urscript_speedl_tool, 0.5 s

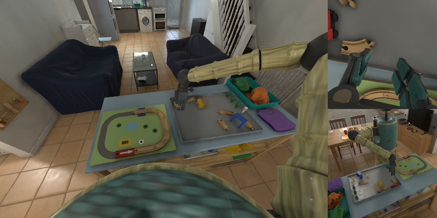R 119 571 563, -1 100 0, 7 0 -100, 56. Base. Camera 662, 0 74 68, 100 0 0

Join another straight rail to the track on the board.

speedl(in_tool([0.237, 0.017, 0.000, 0.01, 0.00, 0.09]), a=5)
rq_move(127)
set_base([0.000, 0.000, 0.000])
